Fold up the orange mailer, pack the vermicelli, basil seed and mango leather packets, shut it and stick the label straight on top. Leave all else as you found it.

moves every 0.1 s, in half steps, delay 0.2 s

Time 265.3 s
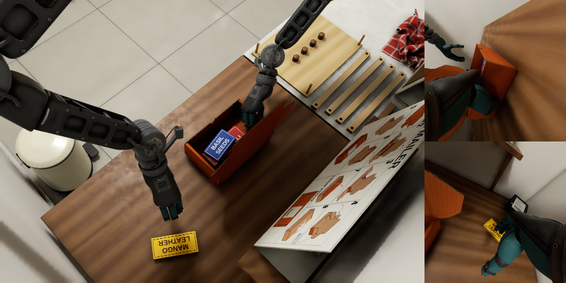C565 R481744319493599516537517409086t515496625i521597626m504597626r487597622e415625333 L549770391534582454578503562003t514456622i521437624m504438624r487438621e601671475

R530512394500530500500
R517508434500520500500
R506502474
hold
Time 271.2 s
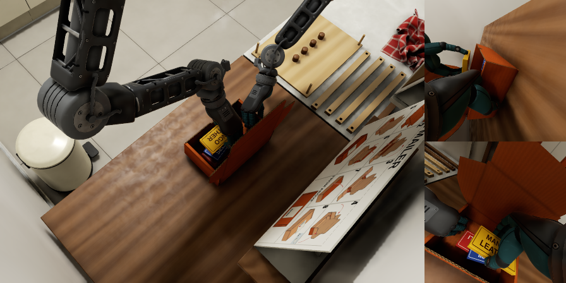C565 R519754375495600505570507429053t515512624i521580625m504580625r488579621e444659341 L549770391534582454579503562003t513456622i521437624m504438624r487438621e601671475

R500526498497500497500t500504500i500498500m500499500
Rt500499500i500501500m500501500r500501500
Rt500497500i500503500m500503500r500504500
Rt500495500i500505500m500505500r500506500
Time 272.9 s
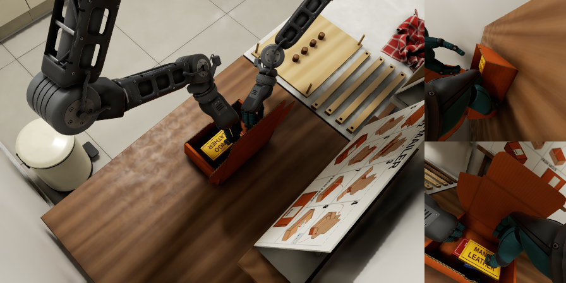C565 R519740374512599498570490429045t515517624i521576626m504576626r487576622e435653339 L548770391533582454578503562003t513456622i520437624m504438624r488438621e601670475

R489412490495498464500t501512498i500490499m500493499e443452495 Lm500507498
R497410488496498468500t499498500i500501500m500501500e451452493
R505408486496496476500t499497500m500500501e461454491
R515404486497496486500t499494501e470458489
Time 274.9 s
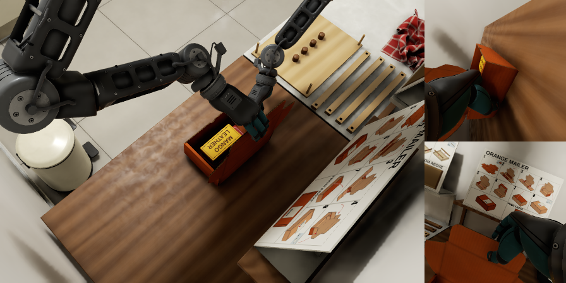C565 R533707358541591494565466433029t515525624i521570625m504567625r487570621e427638331 L548770391533582453579503562004t513456622i520437624m504437624r487438622e601670475

Rt500504500i500496500m500495500r500496500
Rt500504500i500496500m500495500r500496500
Rt500504500i500496500m500495500r500496500
Rt500504500i500496500m500495500r500496500
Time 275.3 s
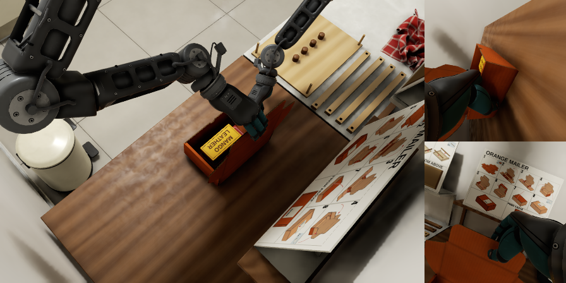C565 R533707358541591494565466433019t515529624i521565625m504561625r487565621e427638331 L548770391533582453579503562004t513456622i520437624m504437624r487438622e601670475

Rt500504500i500496500m500495500r500496500
Rt500504500i500496500m500495500r500496500
Rt500504500i500496500m500495500r500496500
Rt500504500i500496500m500495500r500496500
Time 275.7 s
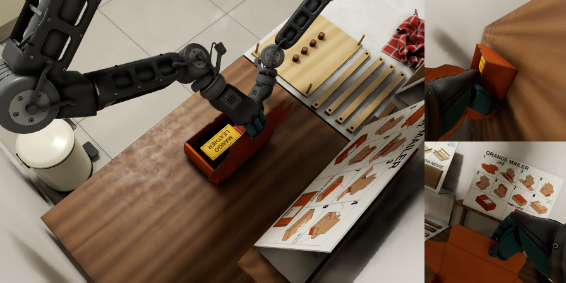C565 R533707358541591494565466433009t515534624i521560625m504555625r487560621e427638331 L548770391533582453579503562004t513456622i520437624m504437624r487438622e601670475

Rt500504500i500496500r500496500
Rt500504500i500496500m500499500r500496500
Rt500499500i500495500r500496500
Ri500495500r500496500
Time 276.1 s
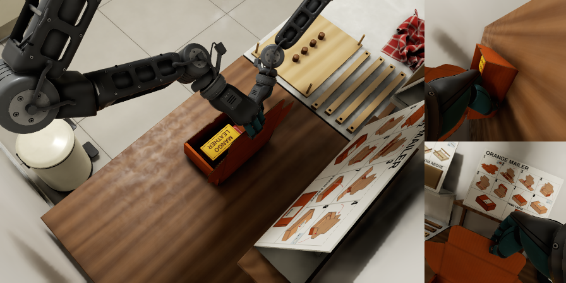C565 R533707358541591494565466433002t515537625i521555625m504552626r487555621e427638331 L548770391533582453579503562004t513456622i520437624m504437624r487438622e601670475

Rt501512496i500495498m500495498r500494500
Rt502525490i499490495m501492496
Rt504533485i499486492m501490495
Rr502494497
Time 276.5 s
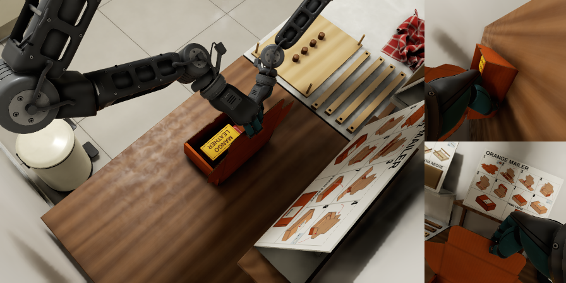C565 R533707358541591494565466433000t515539624i521553625m504551626r486551622e427638331 L548770391533582454579503562004t513456622i520437624m504437624r487438622e601670475

Rt503529486i498485493r502492497
hold
Rr502493497
Rr502492496
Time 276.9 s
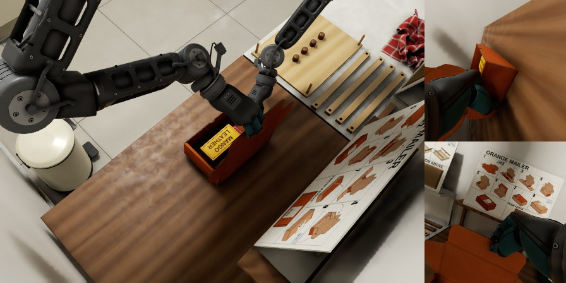C565 R533707358541591494566466433000t515540624i519553625m504551626r487550623e427638331 L548770391533582453579503562004t513456622i520437624m504437624r487438622e601670475

hold
R497502503494500493500
R491506506484500483500
R488512511475502475500
R487518514473502472500
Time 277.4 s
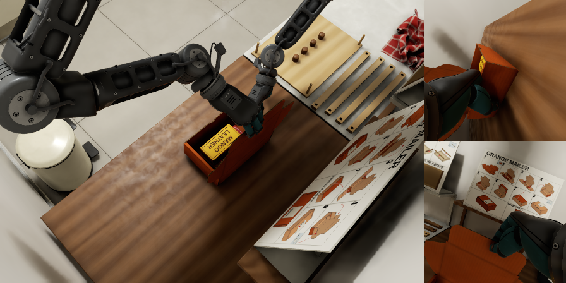C565 R533708358544589492565462434000t515540624i518553625m504551626r487550622e426639332 L548770391533582453579503562004t513456622i520437624m504437624r487438622e601670475

R489524513470502470500
R488532511471502472500t502527487i502483492m501489494e523542519
R492540508473502472500
R494546508473500472500t502525488m500488494r502493497
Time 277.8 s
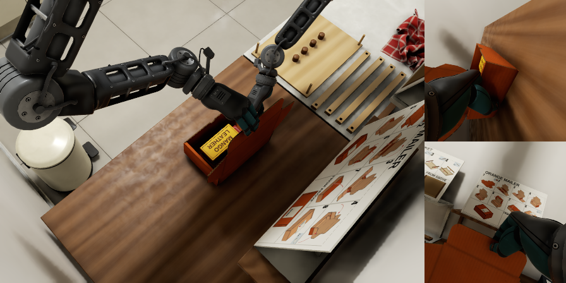C565 R532709360561575474554437445000t516542623i518555625m504552626r487551623e427645337 L548770391533582453579503562004t513456622i520437624m504437624r487438622e601670475

R498550509473500472500i492482492
R501552506471500474500
R506550499471502474500t501526487i492485493 Lt505475487
R507548496473502474500
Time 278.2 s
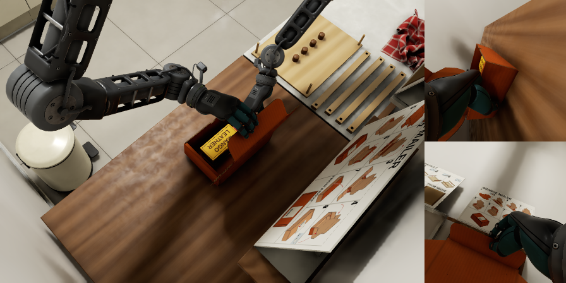C565 R531715360575554461539417460000t518543623i527554625m505554627r487554624e434655342 L548770391533582454579503562004t513456623i520437624m504438624r487438621e601670475

R507540496480500478500t501514494i497493497m500493497r501495498
R503524497491500490500t501500500i502500500m500499500r500499500
Rt501498500i503502500m500501500r500501500
Rt501497500i503504500m501503499r500503499
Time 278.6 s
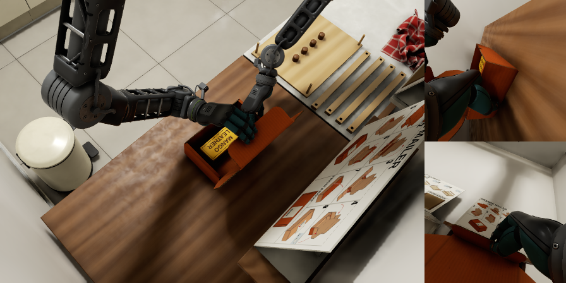C565 R533721359582532453524406477000t516541623i524555625m505556628r487556625e443663347 L548770391533582454578503562004t513456622i520437624m504438624r487438621e601671475

Rt500490500i501510500m501509498r500513498
Rt499487500i499513499m500512497r501512498
Rt498490500i496512499m499512497r501510498
Rt499495501i496504500m499505499r501503498
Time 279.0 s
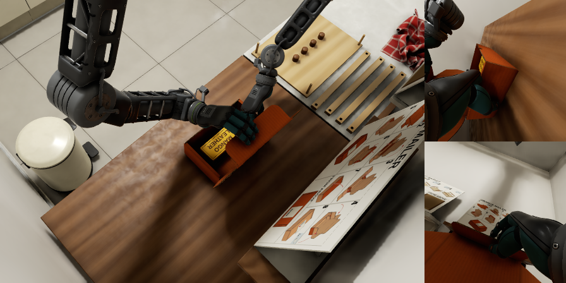C565 R532722359582533453524406476017t517532624i526564625m506564626r487566623e443663348 L548770391533582454578503562004t513456622i520437624m504438624r487438621e601671475

Rt499498501i496499501m499499501r500499499
hold
Ri499498500r500498500
Rm500499500
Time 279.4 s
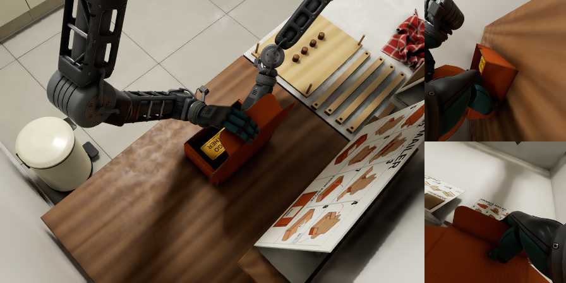C565 R533722359582533453524406475027t515527624i522568625m504569625r488569621e443663348 L548770391533582454578503562004t513456622i520437624m504438624r487438621e601670475

Ri500499500r500499500
Rr500499500
hold
Rr500499500
hold
Rt499500500i499499500 L500500500500500500500
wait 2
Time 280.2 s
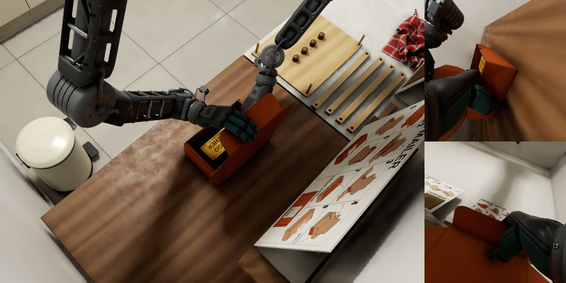C565 R532722359582534453524406475026t515527625i521567626m504567626r488567621e443663348 L548770391533582454578503562004t513456623i520437624m504437624r487438622e601670475

hold
Rr500501500 L500500500500500500500
Ri501500500
hold
hold
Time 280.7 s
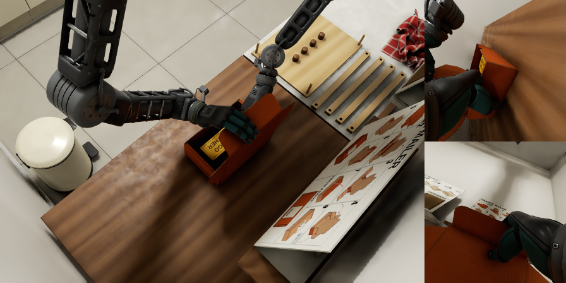C565 R532722359582534453524406475025t515527625i521566626m504567626r487567621e443663348 L548770391533582454579503562004t513456623i520437624m504437624r487438622e601670475

R479480522t500493500i500507500m500506500r500506500 Lt503482492i500508497m500505498r500503499
R455458542t500491499i500510499m500507499r500507500 L499494502t501495498i500502499m500501499r500501500
R434452549t500493500i500508500 L492460510500500498500t500501500i500499500m500499500r500499500
R432458541i500503500m500503500r500503500 L485422516
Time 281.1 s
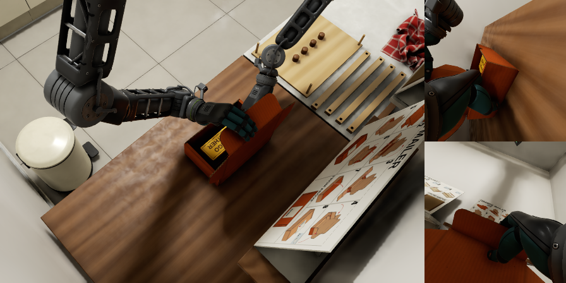C565 R528718363582534453524406475035t515522624i521572625m504572625r487572621e439661347 L548770391533582454579503562005t513457623i520436624m504437624r487438622e601670475

R434466535499500502500 L485400522500502500500t500502499i500497500m500497500r500497500
R442474524498500507500t500501500 L490404527500506502500t500505500i500495500m500495500r500495500
R459482510497500515500i500499500 L513422528504518507500t500522501i500485501m500487501r500488500e575452511
R474490496497500523500 L540444527507528513500t501521502i500489501m500492501r500490500e593436494
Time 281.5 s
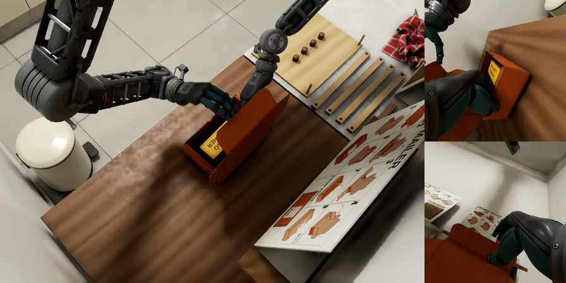C565 R513710370580537453528407476041t515519624i521575625m504575625r487575621e429655347 L546750396531583454580503559014t513462623i520432624m504433625r487433622e610664481

R486496485495500532500 L560454527510532514500t501515501i500496501
R486498483493498537500 L559458529512534516500i501503500
R482498484493496537500 L554460526510536516500
R483496481491494537500 L555462522508534515500
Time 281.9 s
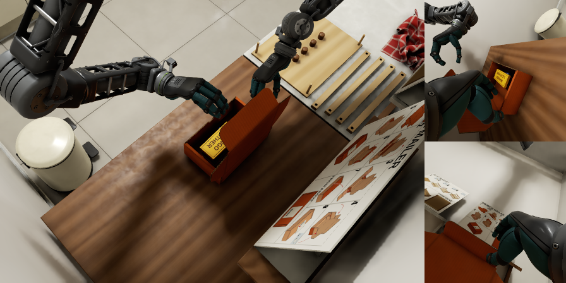C565 R510710368572550452546414479040t515519624i521574625m504575625r487575621e421647344 L554741402514588454590507542039t514480624i521424625m504426625r487425622e629650478

R483498481491492537500e472450480 L549470515502534510500t501501500
R483498481488490536500 L541480508495532505500
R483498481488490534500 L533492498488532501500
R481498482488488534500 L523500494483532498500
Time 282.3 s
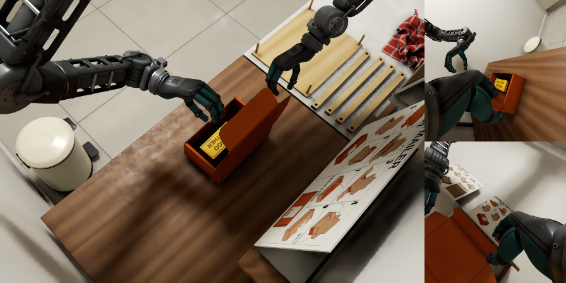C565 R506710364559564451568428487040t515519624i521574625m504575625r487575621e415637340 L563735405497589454597513519039t515480624i521426625m504426625r487425622e642635471

R481498482488486534500 L519504487478532495500
R483498480487484532500 L519506485476530495500
R483500481487482530500 L519506487474530496500
R483500481485480530500 L520506489476532495500
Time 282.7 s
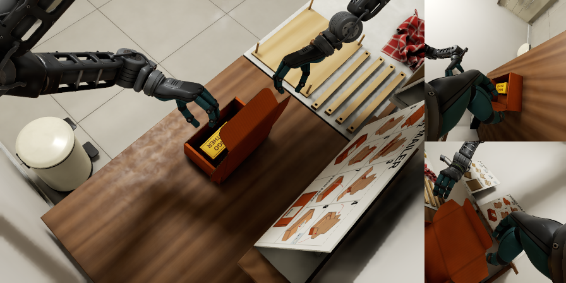C565 R502709361547572450584446500040t515519624i521574625m504575625r487575621e409626339 L567734403488581443599512495039t515481624i521426625m504426625r487425622e643633469

R481500480485480530500 L519506485476532495500
R481498480484478529500 L519504483476530495500
R481500480486476526500 L517506486476530495500
R481502480486476526500 L518506487476528495500
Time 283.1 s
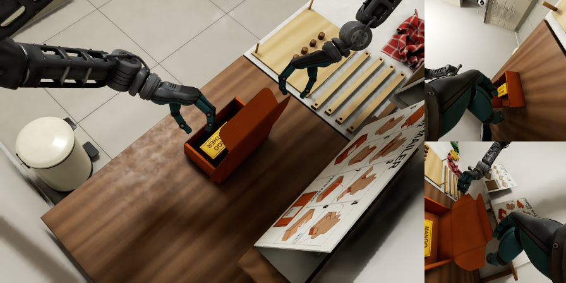C565 R498709357539576448592466518040t515519624i521574625m504575625r487575621e404616341 L570735400476571434596506472039t515481624i521426625m504426625r487425622e643634468

R483502480485476524500 L512504491485518497500
R483502481487476522500
R488502486491484515500 L500500500
hold
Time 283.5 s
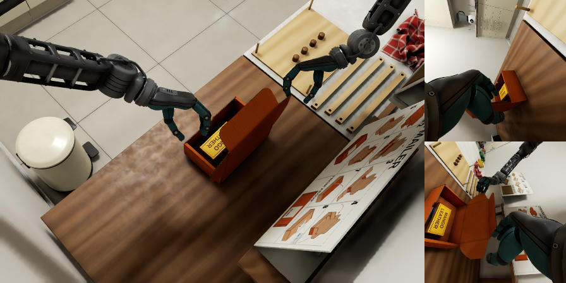C565 R494710353535577446592485537040t515519624i521574625m504575625r487575621e400608343 L572736398468564430591500459039t515481624i521426625m504426625r487425622e643635467

hold
hold
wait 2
L498500499
hold
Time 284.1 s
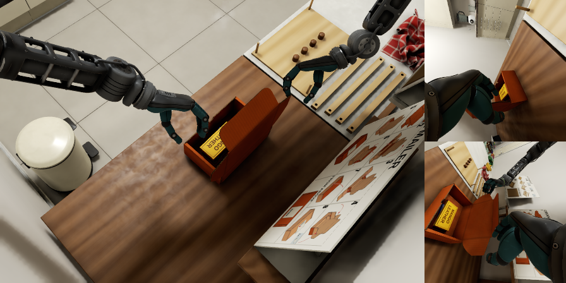C565 R493710352534577446591488540040t515519624i521574625m504575625r487575621e400607343 L572736398468564430591500459039t515481624i521426625m504426625r487425622e643635467

hold
hold
R496502491494488510500
R489506480488476517500
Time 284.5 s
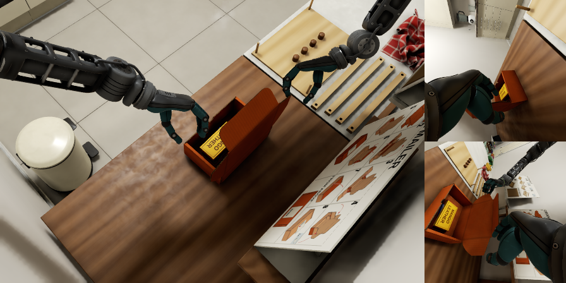C565 R493710352534577446591488540040t515519624i521574625m504575625r487575621e400607343 L572736398468564430591500459039t515481624i521426625m504426625r487425622e643635467

R488508474486470520500
R488512474488468519500
R489512474488466517500
R491512473487466515500
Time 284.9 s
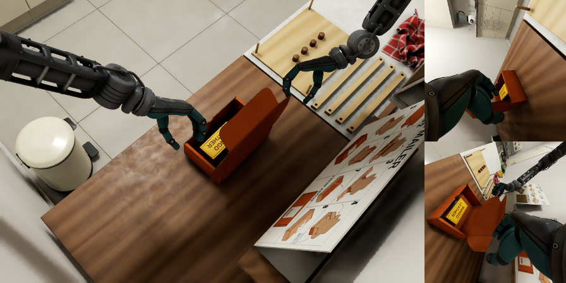C565 R491712347535577446582503557040t515519624i521574625m504575625r487575621e399604344 L572736398468564430591500459039t515481624i521426625m504426625r487425622e643635467

R493514473489466515500
R495516472491466515500
R495518472493466512500
R498518474492464510500
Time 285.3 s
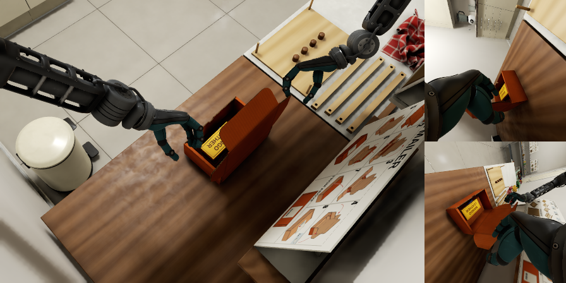C565 R490715342540577449565516575040t515519624i521574625m504575625r487575621e399604344 L572736398468564430591500459039t515481624i521426625m504426625r487425622e643635467

R498518474494462510500
R497518472496462507500
R497518470498462507500
R499520469499462506500
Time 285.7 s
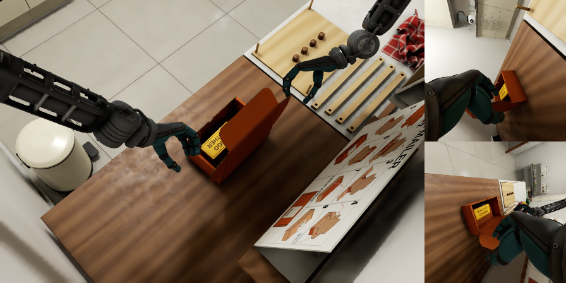C565 R489718337547577457542523588040t515519624i521574625m504575625r487575621e401606341 L572736398468564430591500459039t515481624i521426625m504426625r487425622e643635467

R501520469501462504500
R504522472503462503500
R508522473504462501500
R510524475506462499500
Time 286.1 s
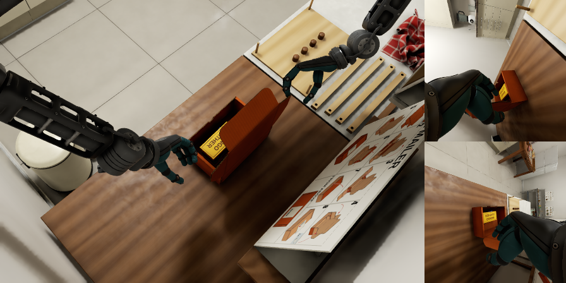C565 R490723331555579474512523597040t515519624i521574625m504575625r487575621e406611337 L572736398468564430591500459039t515481624i521426625m504426625r487425622e643635467

R513526478509464496500
R517526484511464495500
R519526487515466492500
R519526487516468490500e556540470
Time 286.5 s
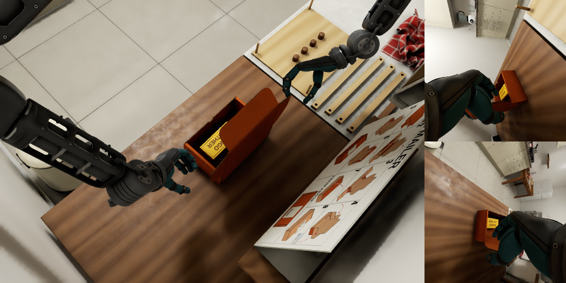C565 R493727328561579493490517598040t515519624i521574625m504575625r487575621e414618331 L572736398468564430591500459039t515481624i521426625m504426625r487425622e643635467

R520528491518468487500e561544473
R524526490519470485500e563552480
R525528494521474485500e565560488
R523528494521478485500
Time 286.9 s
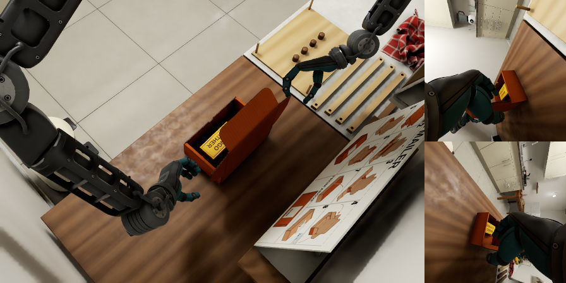C565 R497733327567572517468507595040t515519624i521574625m504575625r487575621e426628326 L572736398468564430591500459039t515481624i521426625m504426625r487425622e643635467

R516518496514486488500
hold
hold
hold
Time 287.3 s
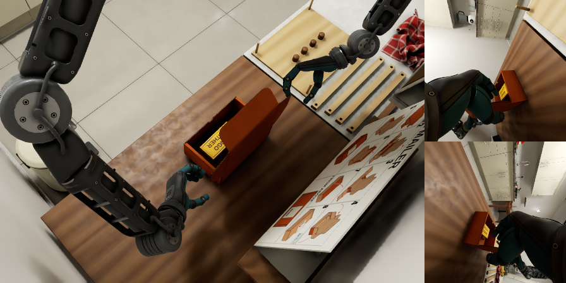C565 R501736326570564532459500591040t515519624i521574625m504575625r487575621e435636325 L572736398468564430591500459039t515481624i521426625m504426625r487425622e643635467

R509500512498500499500t500505500i500495500m500495500r500495500 L477500508497490497500t500495500i500505500m500505500r500506500
R516500525495502497500 L456500513495482495500
R524502537497502497500t500505500i500495500m500495500r500495500 L449500502497484497500m500505500r500506500
R529500536t501500500i500499500m500499500r500496500 L462500478t500496500i500504500m500504500r500503500
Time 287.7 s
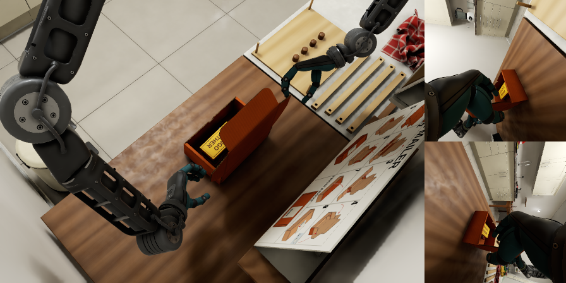C565 R503736330571564530459502591032t515523624i521570625m504571625r487571621e434636325 L567736399475563427594498466031t515477624i521430625m504430625r487430622e641636469

R539498534t501506499i500496499m500498499 L469498458t500496499m500502499r500502500
R537500532t500502500i500498500m500497500 L470500460t500498500m500501500
R523500525t500507498i500496499m500498499 L479500474t500494499i500503499m500502499
Rt501513496i500492498m500496499 Lt501488497i499506498m500504499
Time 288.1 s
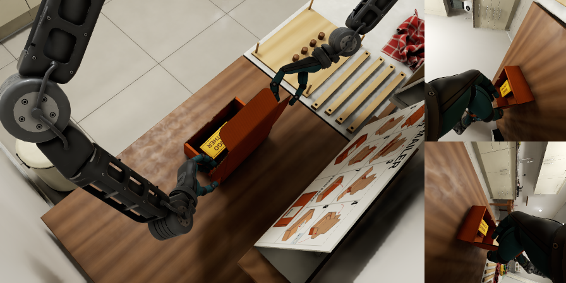C565 R509736336572563530460503591026t515527624i521567625m504568625r487567621e435637326 L561736393477563426595497468025t515473624i521433625m504433625r487432622e640640464

Rt500502500i500499500m500499500 L500500500t501484496i499508498m500505499
Rt500504500i500498500m500498500r500495500 Lt499505501i500501501m500503501r500506500
Rt499496503i500500502m500497501 Li500499502m500503501
Rt500499502i500498501m500496501r500495500 Li501500502m500503501r500506500
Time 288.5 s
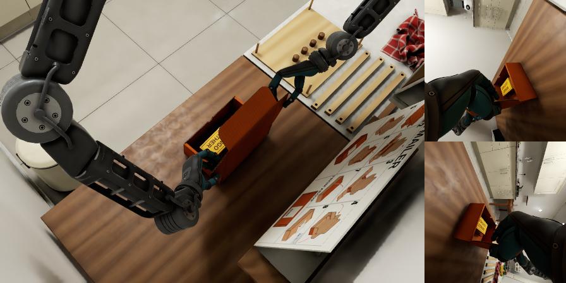C565 R510736337572563530460503591017t515533623i521563624m504566625r487566622e435637326 L560736391477563426595497468009t516463622i520440624m504437624r487434622e640641463

Rt500501501i500497500m500496500r500495500 Li500504500m500505500r500506500
Rt500504500i500494500m500495500r500495500 Li500506500m500505500r500506500
Rt500505500m500495500r500495500 Li500506500m500505500r500506500
Rt500505500i500495500m500495500r500495500 Li500505500m500505500r500506499
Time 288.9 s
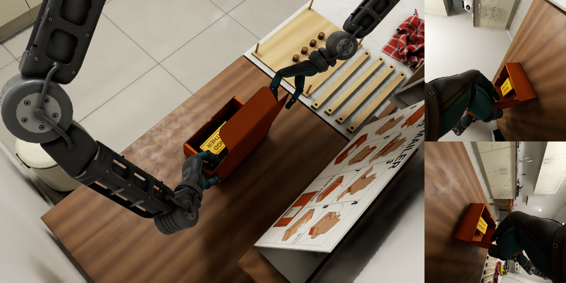C565 R510736337572563530460503591012t515534624i521560625m504561625r487560622e435637326 L560736392477563426595497468017t515474624i521441625m504442625r487442622e640641463

Rt500499500i500494500m500495500r500499500 Li500506500m500505500r500506499
Ri500494500m500495500 Lt501496500i500502500m500501500
Rm500495500r500501499 Lt501488498i500505498m500502499r501502499
Rt500507498i500497498m500499499r500499499 Lt502480495i499509496m500504498r501503499
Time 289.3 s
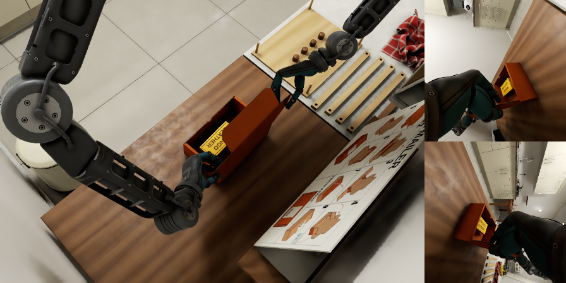C565 R510736337572563530460503591005t515534625i521553626m504555626r487557622e435637326 L560736392477563426595497468011t515474624i521447626m504447625r487448622e640641463

Rt501516495i499494497m500498498r500498499 Lt502481494i499510496m500505497
Rt502523492i499491495m500497497 Lt501484495m500505498
Rt502521492i499489495m500494497 Lt501483494i499508496m501505497r501504498
Rr501498500
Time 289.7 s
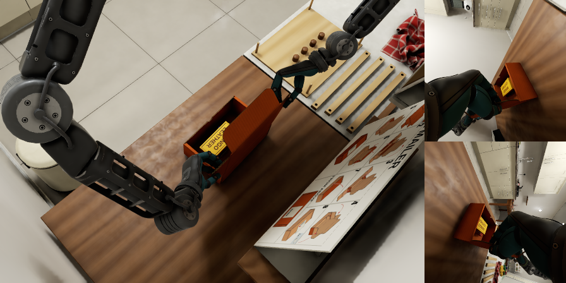C565 R510736337572563530459503591000t515538624i521551625m504555625r487557621e435637326 L560736392477563426595497468000t515465623i521452624m504449624r488447622e640641463

L500500500500498500500t502482493i499510496m501507497
Lt502482494m500506498
Rm501494497r500498499 Lr500503499
hold
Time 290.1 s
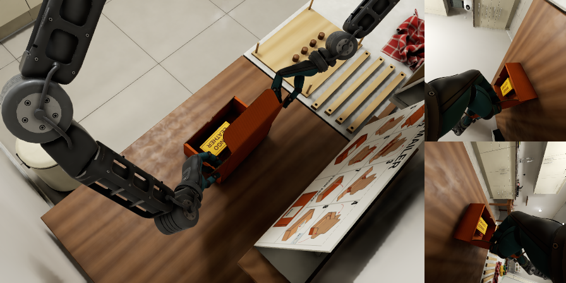C565 R510736337571563530459502591000t515538624i522551625m504554625r488556621e435637326 L560736392477563426595497468000t515465623i519452624m504449625r488448621e640641463

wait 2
Le493508514
L500500498e490512525
Le486514528
Le484514529
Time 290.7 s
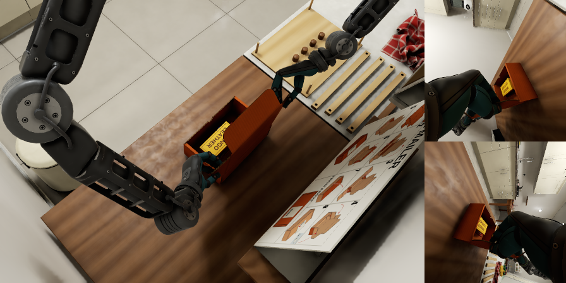C565 R510736337572563530459503591000t515538624i522551625m504554625r488556621e435637326 L560736391477563426595497468000t515465624i519452624m504450625r488448621e639642465

Le483514531
R499500504500506500500 L496500501500494500500
R497500511500520500500 L489500505498480500500
R492502516502534500500 L481500507499466502500
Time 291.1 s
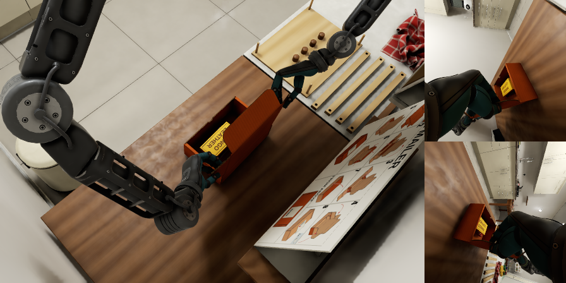C565 R510736337572563530460503591000t515538624i522551625m504554625r488556621e434637326 L560736391477563426595497468000t515465624i519452624m504450625r488448621e636644471

R489502521502538500500 L476500510500462502500
R491502521502538500500 L477500508500462502500
R495500522500538500500 L476500504498462500500
R495500524502540500500 L474500504498462500500
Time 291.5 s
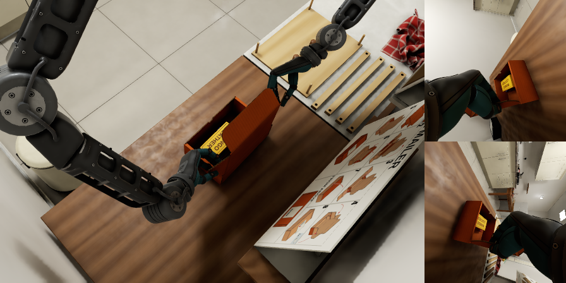C565 R509736340577563511484502599000t515538624i522550625m504554625r488556621e425635330 L557736393496563423600498493000t515465624i519453624m504450625r488448621e630648480

R497502523502540500500 L474500502500462502500
R499500523502538500500 L475500500500462502500e425532555
R502500524502538500500 L475500498500462500500
R504500524502538500500t503519493r500497499 L476500495500462500500
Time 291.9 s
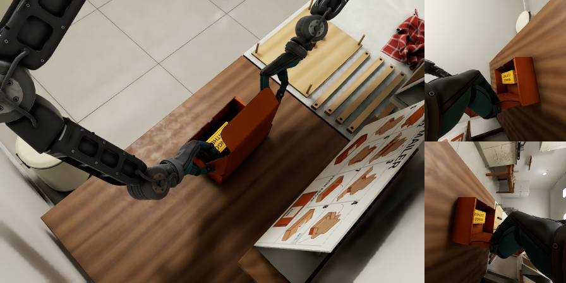C565 R508736343577563493508501600000t515538624i522550625m504554625r488556621e417633335 L554736393513563424599499517000t515465624i519453624m504450625r488449621e617654492

R506500523502538500500 L475498492500462502500
R508500523500538500500 L475498490499462502500
R508500523500538500500 L477500489498462500500
R510500522502538500500 L477500489500462500500
